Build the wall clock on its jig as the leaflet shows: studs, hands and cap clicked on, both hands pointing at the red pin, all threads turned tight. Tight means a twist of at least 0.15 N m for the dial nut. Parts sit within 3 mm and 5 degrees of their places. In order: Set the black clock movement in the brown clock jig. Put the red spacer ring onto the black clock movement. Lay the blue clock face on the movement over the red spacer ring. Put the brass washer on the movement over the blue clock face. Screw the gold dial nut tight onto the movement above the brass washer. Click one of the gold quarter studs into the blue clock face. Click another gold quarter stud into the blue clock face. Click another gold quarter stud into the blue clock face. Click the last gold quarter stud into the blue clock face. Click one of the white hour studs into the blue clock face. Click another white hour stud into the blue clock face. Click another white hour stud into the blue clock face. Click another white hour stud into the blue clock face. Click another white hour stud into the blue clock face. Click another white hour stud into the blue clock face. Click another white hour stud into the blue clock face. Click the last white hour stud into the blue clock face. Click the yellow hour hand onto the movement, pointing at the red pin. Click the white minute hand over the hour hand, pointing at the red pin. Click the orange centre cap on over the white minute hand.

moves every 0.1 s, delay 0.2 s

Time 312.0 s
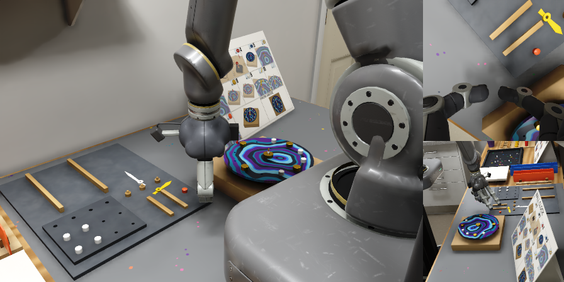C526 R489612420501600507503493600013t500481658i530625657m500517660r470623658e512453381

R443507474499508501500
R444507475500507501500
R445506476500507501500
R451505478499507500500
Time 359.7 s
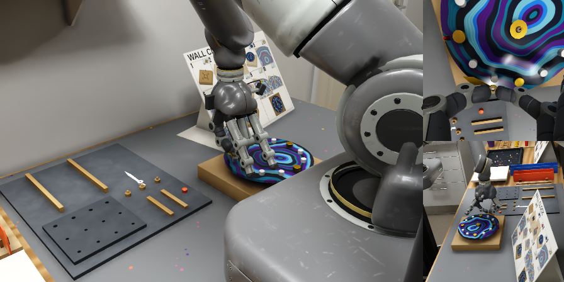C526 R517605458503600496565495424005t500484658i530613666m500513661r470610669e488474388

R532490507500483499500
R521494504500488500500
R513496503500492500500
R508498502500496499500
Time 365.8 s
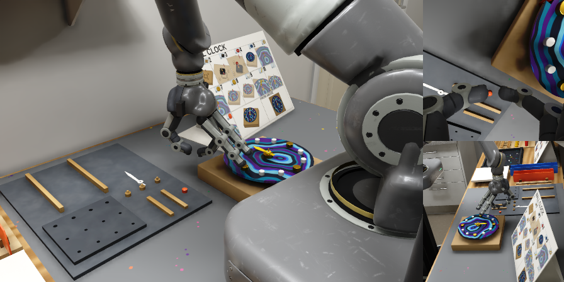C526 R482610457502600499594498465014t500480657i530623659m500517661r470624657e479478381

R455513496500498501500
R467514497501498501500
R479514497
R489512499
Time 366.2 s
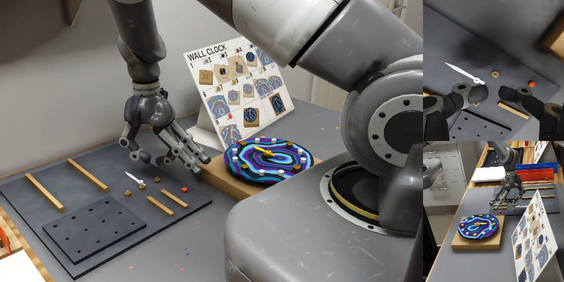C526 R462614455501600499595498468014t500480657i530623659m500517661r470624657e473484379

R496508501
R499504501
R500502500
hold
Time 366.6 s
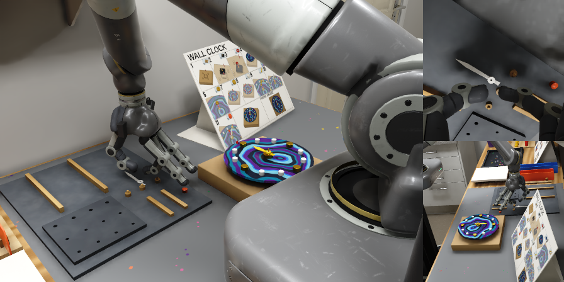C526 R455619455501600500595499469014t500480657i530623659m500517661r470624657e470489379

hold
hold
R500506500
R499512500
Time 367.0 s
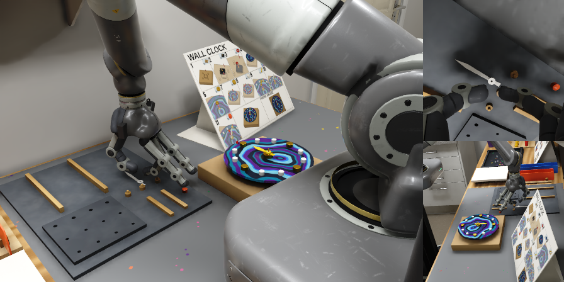C526 R455620455500600500595500469014t500480657i530623659m500517661r470624657e470489379

R499515501
R499513501
R500508500
R500504500
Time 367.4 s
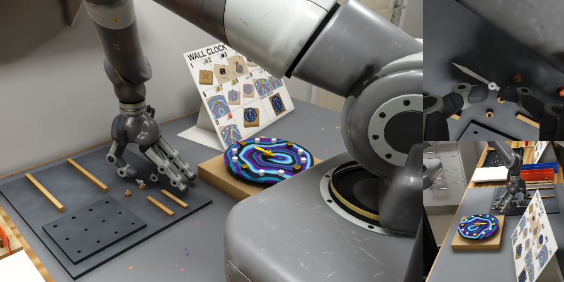C526 R455625455501600500595499469014t500480657i530623659m500517661r470624657e469492380

hold
hold
Rt500504500i500502498m500495499
Rt500505500m500494499
hold
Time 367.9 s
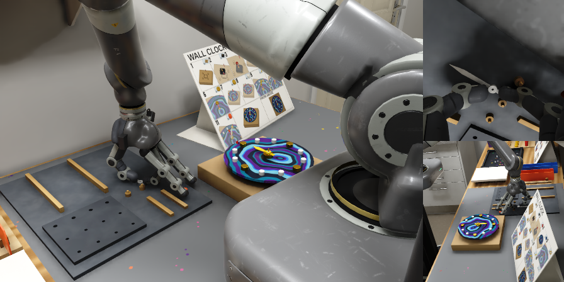C526 R455627455500600500595500469014t500480657i530623659m500517661r470624657e469494381

Rt500504500m500495500
Rt500499500m500498499
Rt500501499i500499500m500496498r500494505
Ri500496503m500496497r500493506
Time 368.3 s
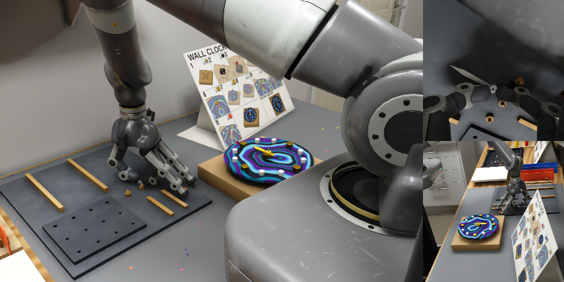C526 R455626455500600500595500469006t500484658i530622660m500513661r470624657e469493381

Rt500503498i500496504m500496498r500492506
Rt500503499i500498501r500492506
Ri500499501r500492506
Ri500496503r500492505
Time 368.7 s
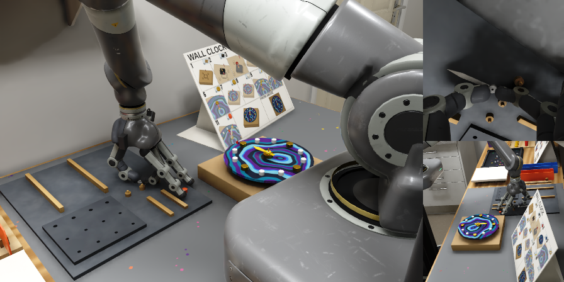C526 R455626455500600500595500469006t500483658i530616665m500512660r470618662e469493381

Ri500495504r500492505
Ri500498502r500492505
hold
R500499500i500500499
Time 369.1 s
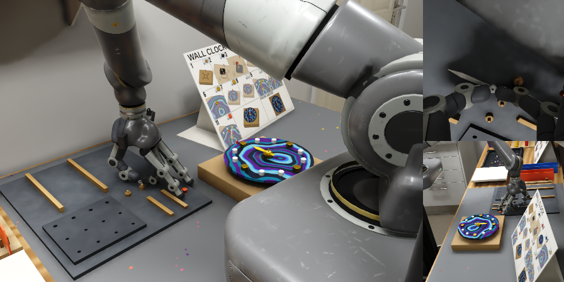C526 R455626455501600500595499470006t500484658i530614666m500512660r470613666e469494381

R500496500
R499492500
R501486500
R507474500
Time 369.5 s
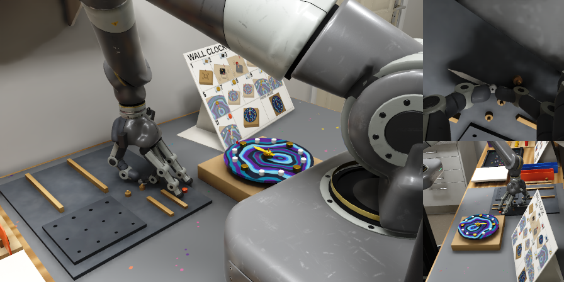C526 R455625455501600500595499470006t500484658i530610669m500512660r470609668e469493381

R516464502
R533465503
R549472504
R557482505
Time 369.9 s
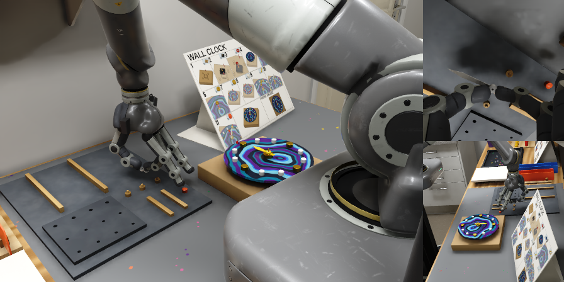C526 R460613455500600501595500470006t500484658i530608670m500512660r470607670e475482378

R561489506
R561493506
R561493506
R561493506
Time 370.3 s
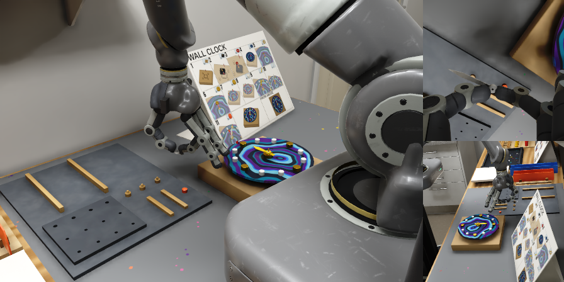C526 R485606458500600501595500470006t500484658i530608670m500512660r470607670e486472382

R561494505
R560494505
R556494505
R546495504
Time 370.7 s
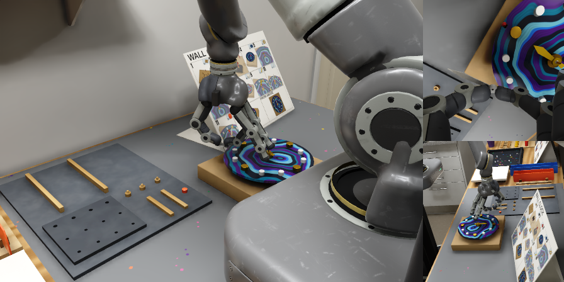C526 R509603460500600500595500470006t500484658i530608670m500512660r470607670e495467388

R534496503
R523497502
R515498501
R508499501
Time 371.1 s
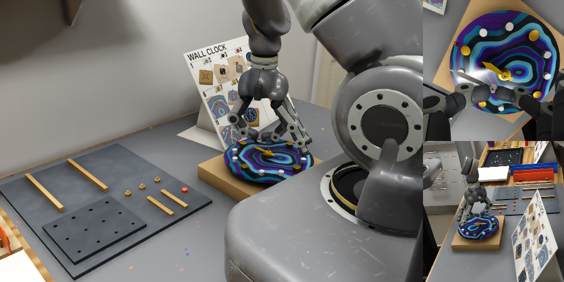C526 R529601461500600500595500470006t500484658i530608670m500512660r470607670e504465393

R504500500
hold
R500500500
hold
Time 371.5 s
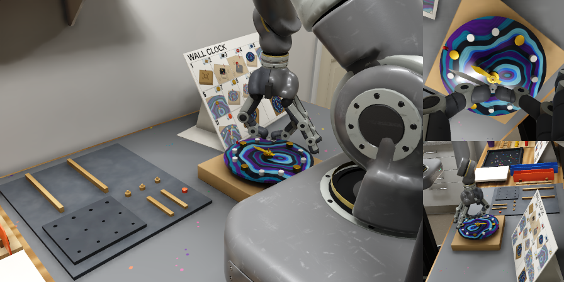C526 R534600462500600500595500470006t500484658i530608670m500512660r470607670e506464394

hold
R500505500500503500500
R500509499500506500500
R500512499500507500500
R499512500500507500500
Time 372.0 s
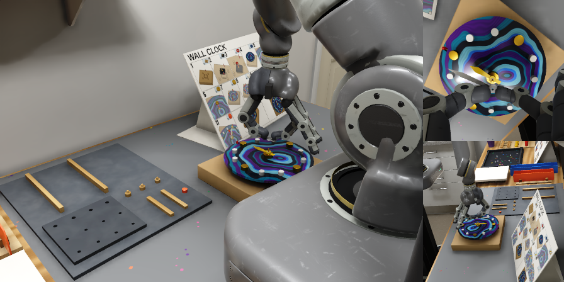C526 R534601462500600500595500468006t500484658i530608670m500512660r470607670e505465395

R500510500
R500507500
R500505500
R500504500
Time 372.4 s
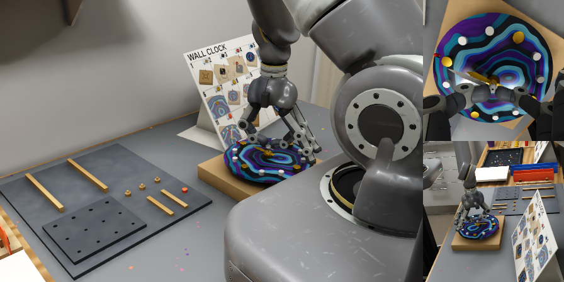C526 R534606462500600500591500459006t500484658i530608670m500512660r470607670e504468397

R500503500
R500502500
hold
R500501500
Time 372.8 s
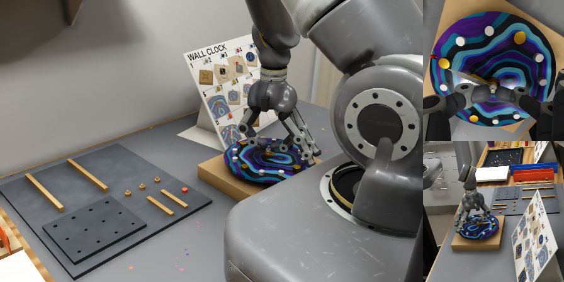C526 R534608462500600500591500459006t500484658i530608670m500512660r470607670e503469398

hold
hold
R500501499500501500500
hold
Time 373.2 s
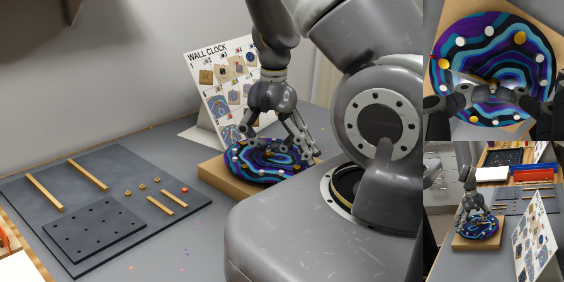C526 R534608462500600500591500460006t500484658i530608670m500512660r470607670e503469398

R500504500500501500500
R500506500
R500508500
R500510500
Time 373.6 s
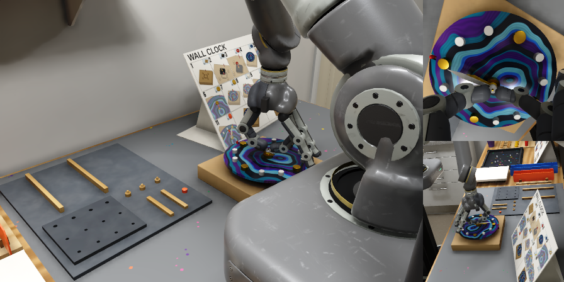C526 R534609462500600500591500458006t500484658i530608670m500512660r470607670e503469399

R500510500
R500510499
hold
hold
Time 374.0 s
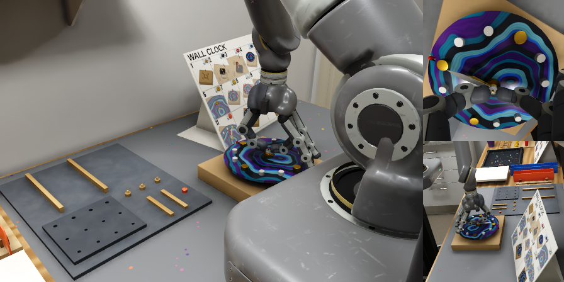C526 R533609462500600501591500458006t500484656i530608670m500513658r470607670e503470399

R500506499
R500503499
R500501499
R500499499
R500499500
R500499500
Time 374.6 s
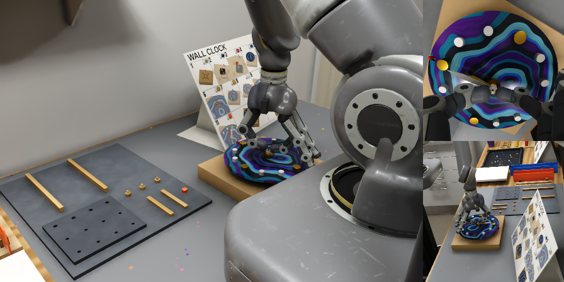C526 R534609462500600500591500458006t500484657i530608670m500513659r470607670e503470399

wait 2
Rt500501499i500503498m500498499
Rt500500499i500501500m500500499
Rt500498500m500502500
Rt500497500m500503500
Rt500497500i500503498m500505500r500503498
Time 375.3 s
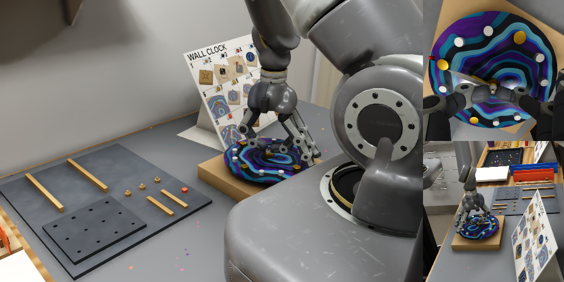C526 R534609462500600500591500458006t500484658i530608670m500513660r470607670e503470399

Ri500510493r500510493
Ri500512491m500502500r500513491
Rr500513491
R500497500i500507494r500508494
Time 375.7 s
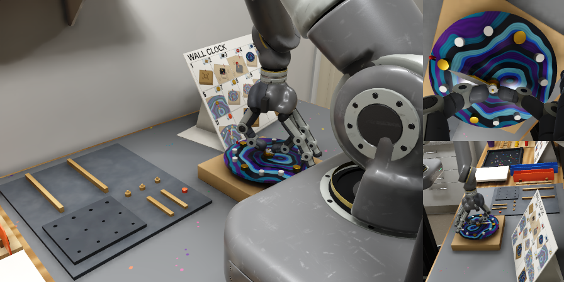C526 R534609462500600500591500458013t500481658i530614666m500517660r470612666e503469399

R500491499i500505495r500505496
R490488496500501500500
R473490491500503500500i500505496r500503497
R456496486499504499500i500505496
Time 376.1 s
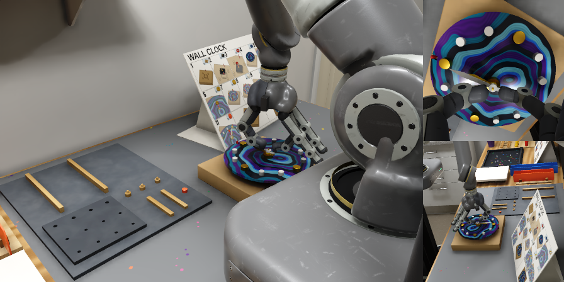C526 R534607462500600500591500458014t500481658i530621660m500517660r470622660e503468398

R446502482499505499500
R443506481499506499500r500503497
R442508481499506499500
R443511482500505499500
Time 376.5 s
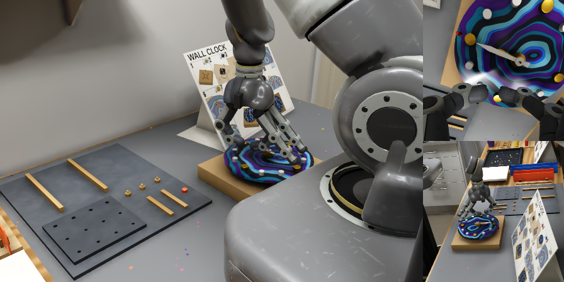C526 R516605456501600500588499453014t500480658i530624658m500517660r470622660e495467388

R446515482500505499500
R457518485499504500500
R471521491499502500500
R485520495500501500500
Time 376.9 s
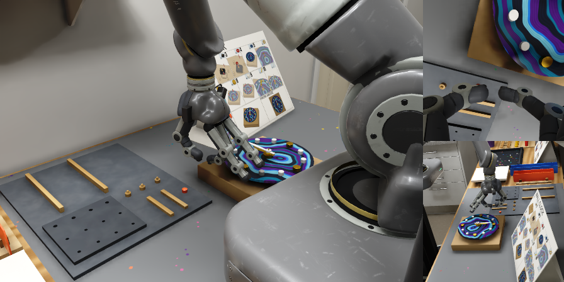C526 R489611447503600499583497445014t500480658i530625657m500517660r470622660e479475376

R493515498
R498509499500500501500
R500505500
hold
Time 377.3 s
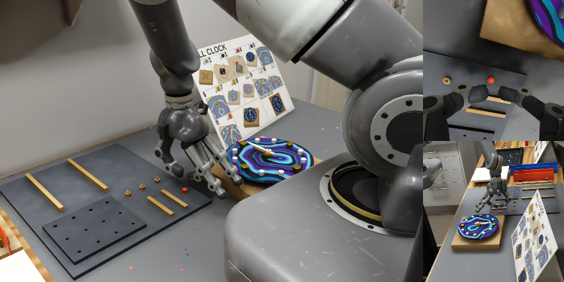C526 R483618445503600498582496443014t500480658i530625657m500517660r470622659e475480376

R500501500
hold
hold
hold
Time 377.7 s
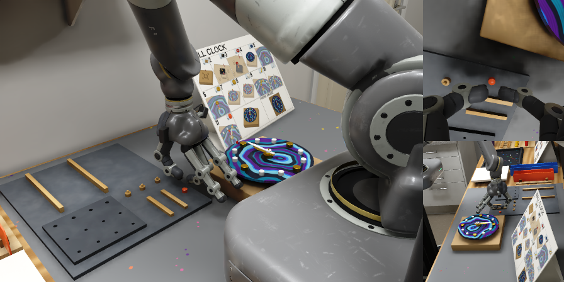C526 R483619445503600498582496443014t500480658i530625657m500517660r470622659e475480377

R500505500
R499512500
R499514500
R500513500
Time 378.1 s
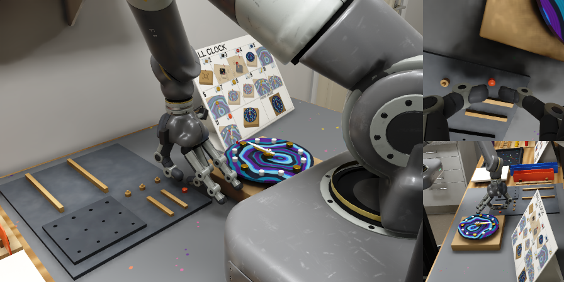C526 R483622445503600498582496443014t500480658i530625657m500517660r470622659e475482378

R500508500
R500504500
hold
hold
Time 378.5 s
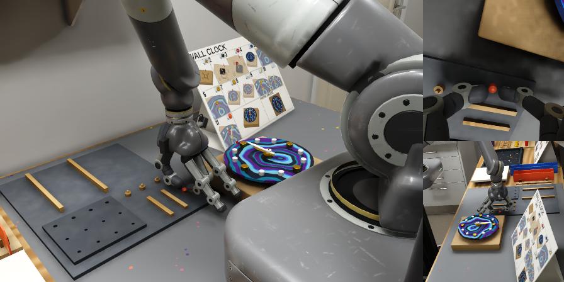C526 R483626445503600498582496443014t500480658i530625657m500517660r470622659e474484379

hold
Rt500505500m500495500r500503497
hold
Rm500495500
Rt500504500m500495500r500503497
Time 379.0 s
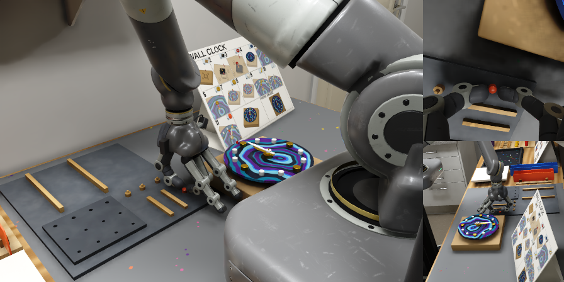C526 R483626445503600498582496443010t500482658i530625657m500515660r470622660e474484380

Rt500499499m500498499
Rt500501498i500497502m500496497r500501499
Rt500502498i500493506m500494496r500497503
Rt500503498i500493506m500495497r500493505
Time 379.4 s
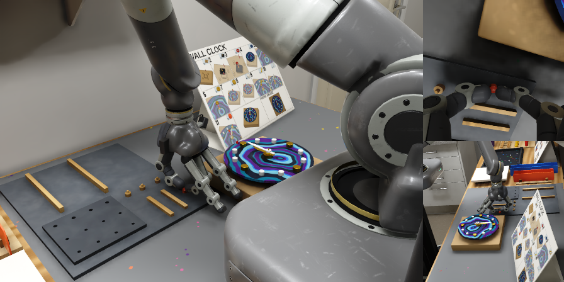C526 R483626445503600498582496443006t500484658i530625657m500513661r470621661e474484380

Rt500504498i500492506r500492506
Ri500492506r500492506
Ri500492506r500492505
Ri500492505r500494504
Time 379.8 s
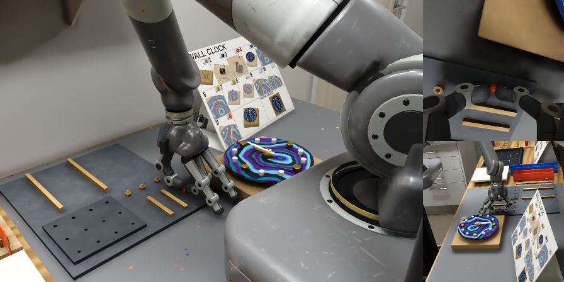C526 R483626445503600498582496443006t500484658i530615665m500512660r470613666e474484380

Ri500492505
Ri500492505r500495503
Ri500492504r500496502
R500499500
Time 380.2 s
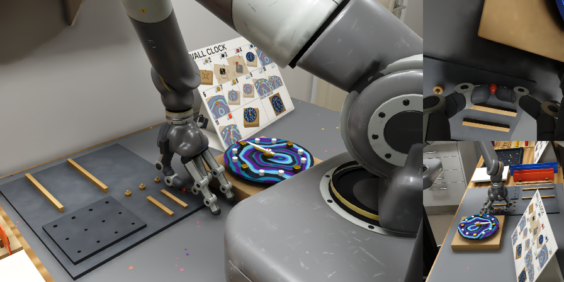C526 R483626445503600498582496443006t500484658i530606671m500512660r470606671e474484380

R500497500i500496502r500497501
R500493500i500495502r500497502
R500488500r500496502
R504479502
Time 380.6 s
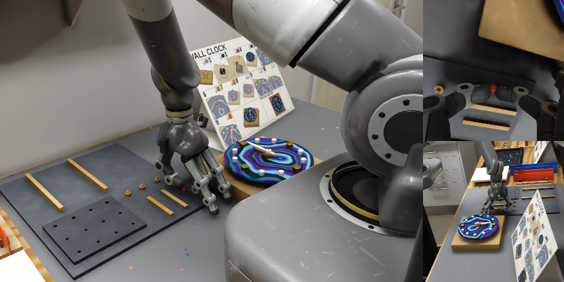C526 R483624445503600498582496443006t500484658i530598675m500512660r470601674e474483379

R511467504
R524463507
R540467513r500498500
R552475518
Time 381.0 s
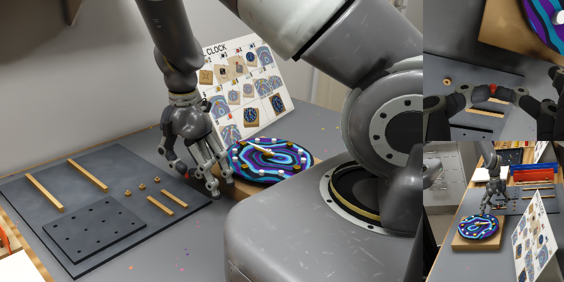C526 R486614446503600498582497443006t500484658i530595676m500512660r470598675e477478376

R557484519r500497501
R558489519
R557491519
R551492517
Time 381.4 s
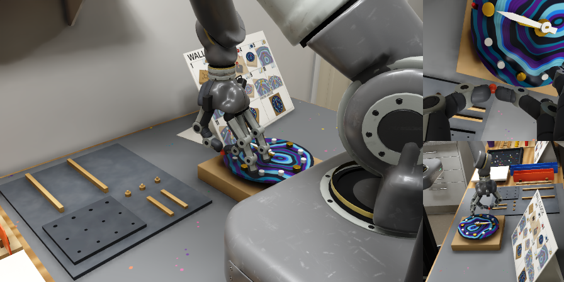C526 R509604453502600498582497443006t500484658i530595676m500512660r470595676e488469382

R541494513
R529495509
R519497506
R511498504
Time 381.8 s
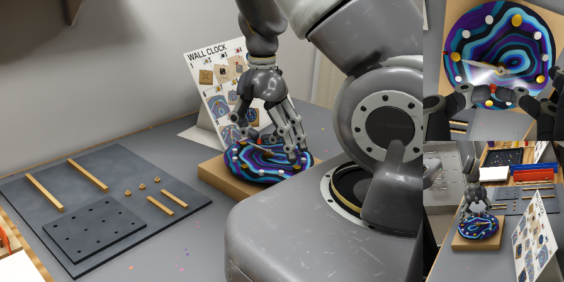C526 R529601460502600498582497443006t500484658i530595676m500512660r470594676e497468391

R506499502
hold
hold
R500500500
